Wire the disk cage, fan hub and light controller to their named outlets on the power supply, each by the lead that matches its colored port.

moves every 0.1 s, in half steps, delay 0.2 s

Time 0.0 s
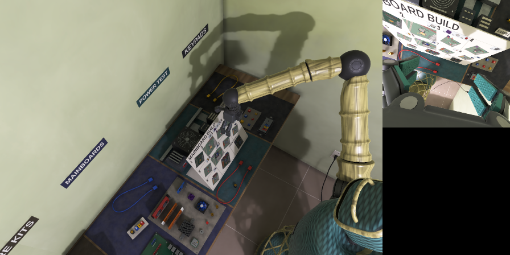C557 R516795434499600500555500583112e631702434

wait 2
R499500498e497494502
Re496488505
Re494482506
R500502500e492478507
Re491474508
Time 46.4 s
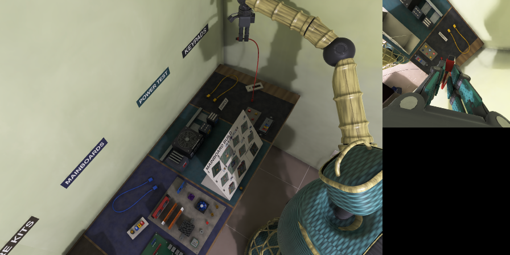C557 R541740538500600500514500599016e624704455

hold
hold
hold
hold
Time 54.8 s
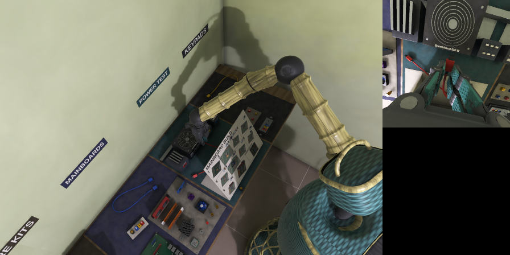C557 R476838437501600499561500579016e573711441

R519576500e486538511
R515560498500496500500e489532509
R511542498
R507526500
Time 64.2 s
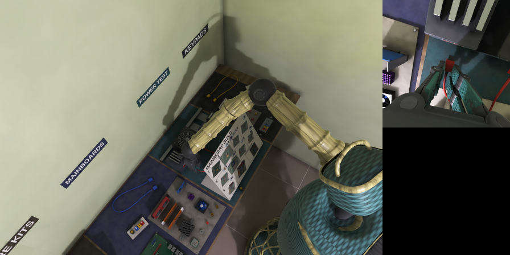C557 R460861406500600500557500582016e547724427

R493500497
R485500495
R483500494500502500500
R482500497
R487500501
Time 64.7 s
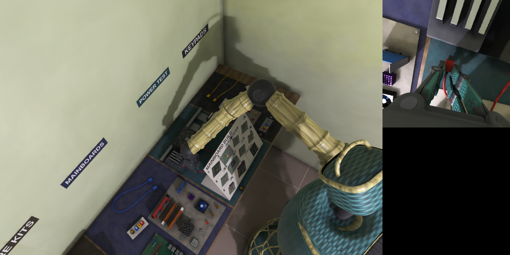C557 R459861406500600500557500582016e546725427

R489500504
R490500506
R491500505
R491500505
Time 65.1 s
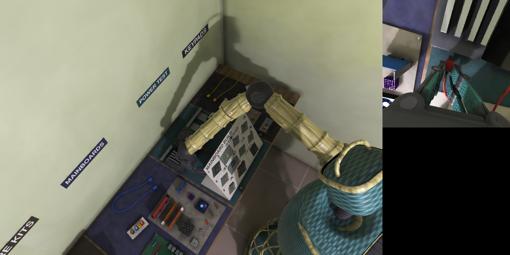C557 R455861406500600500557500582016e544726426

R491500505
R493500504
R492502507501500502500
R489502509
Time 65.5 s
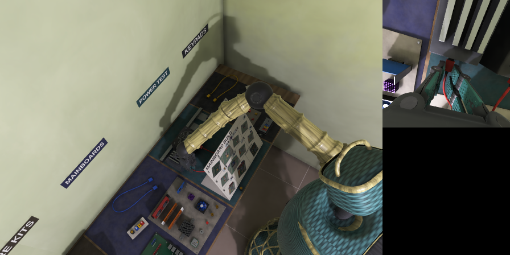C557 R453861407500600500557500582016e544727426

R487502510
R486502511
R484502512
R488502507
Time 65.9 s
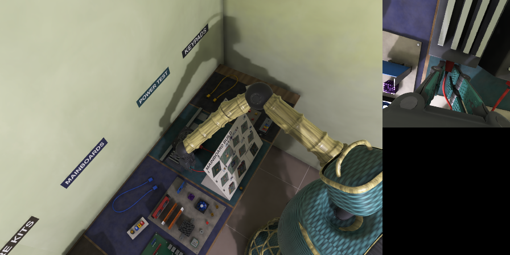C557 R452861408500600500557500582016e543728425

hold
hold
R491502505
R497502502
R500502500
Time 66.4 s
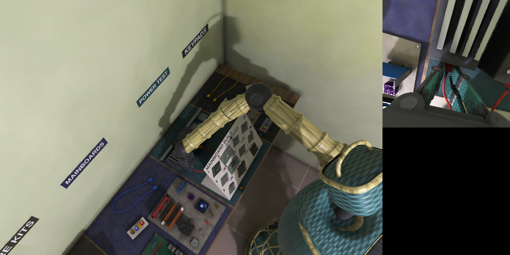C557 R452861408500600500557500582016e543729425

R503500498
hold
R503500498
hold
